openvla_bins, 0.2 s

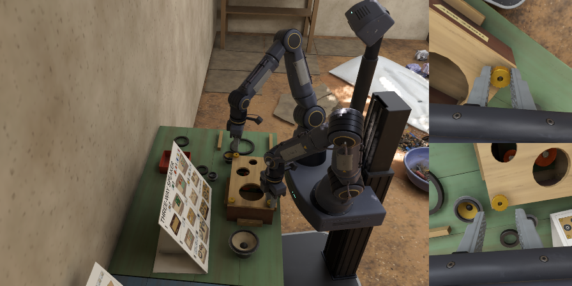R 96 7 1685, -1 79 61, -20 60 -78, 37. L 214 225 1497, 0 79 61, 41 56 -72, 23. Base. Camera 1209, 1 -79 -61

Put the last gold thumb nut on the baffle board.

128 128 128 128 128 128 86 128 128 128 128 176 165 0 128 128 128
